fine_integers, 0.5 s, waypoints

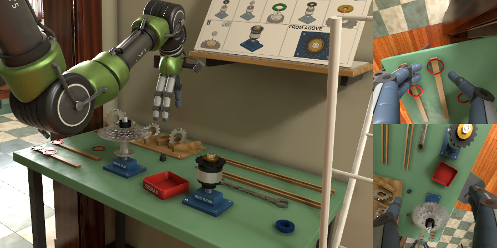R 584 12 200, 0 0 -100, -79 -61 0, 126, tips 0 -75 146, 12 74 147, -12 74 147. L 425 439 40, 0 0 -100, 100 0 0, 51, tips 0 35 145, 12 -33 147, -12 -34 146. Base. Camera 50 -757 435, 58 76 -28, 80 -60 5
58376,1247,20038,28205,-13795,-24,12610,0,-7486,14558,1152,7366,14673,-1151,7366,14673,42512,43909,3994,-22202,-22186,33,5116,0,3480,14521,1152,-3335,14659,-1151,-3356,14633,0,0,0

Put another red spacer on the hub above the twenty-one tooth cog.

58360,1247,20042,28197,-13791,-31,12610,0,-7483,14560,1151,7361,14675,-1152,7361,14675,42525,43938,752,-20194,-24123,85,5145,0,3508,14524,1151,-3364,14664,-1151,-3402,14655,11,12,1
